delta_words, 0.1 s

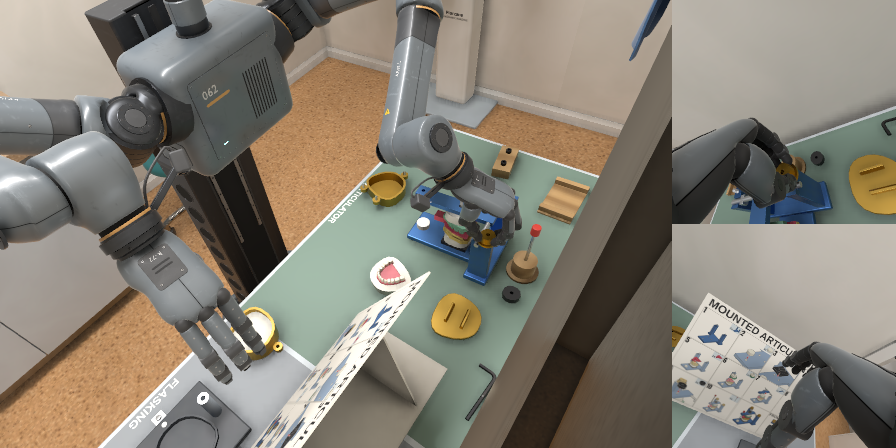R -203 457 264, 0 100 1, 69 1 -73, 96, tips 17 -13 122, 29 106 123, 6 107 125, -18 107 121. L 180 627 494, 4 100 2, -96 3 27, 14, tips 18 -33 122, 25 -62 123, 6 -65 124, -13 -40 61. Base. Camera 766, -10 75 66, 99 14 0

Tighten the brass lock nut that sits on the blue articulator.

R right 0 tipaway 0t500500500 L right 1 up 1 away 2 cw 26 close 13t503471487i499514495m500517492r500500498 B500500500
